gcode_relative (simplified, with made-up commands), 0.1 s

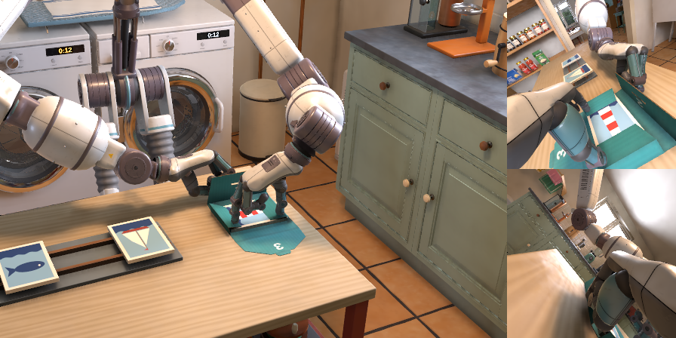R 559 88 26, 28 62 -73, -18 78 59, 0, tips 30 54 100, 26 59 153, 8 54 93. L 693 117 37, -12 0 -99, 0 100 0, 63, tips 21 -1 154, 22 -115 155, 9 -54 93. Base. Camera 2025 -499 937, -80 36 -47, 39 92 4

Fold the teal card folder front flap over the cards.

T1 G91 G1 X-0.8 Y-0.2 Z-1.6
T2 G91 G1 X0.0 Y0.0 Z0.0 A0.0 B0.0 C0.0 S63.8
T2 M100 (thumb) 0.4 0.1 -1.1
